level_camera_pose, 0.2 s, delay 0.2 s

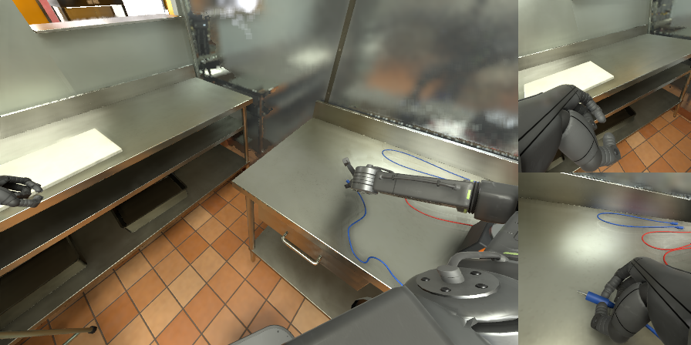R 348 536 466, -21 89 41, 93 5 36, 1, tips 15 29 90, 16 47 92, 6 37 56, -8 34 50, -18 33 45. L -513 352 274, 41 84 36, 64 2 -77, 8, tips 15 -25 90, 15 -54 91, 5 -36 62, -8 -34 55, -18 -33 50. Base. Head -20 45. Camera 561, 0 71 71, 100 0 0
R587634366479589541593505536001t500500500i500500500m500500500r500500500l500500500 L372588318541584536564502423008t500500500i500500500m500500500r500500500l500500500 B500500500 E500500

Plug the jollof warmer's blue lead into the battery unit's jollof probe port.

R587629366479589541593505536000t501504499i500497499 Lm499500500 E501500
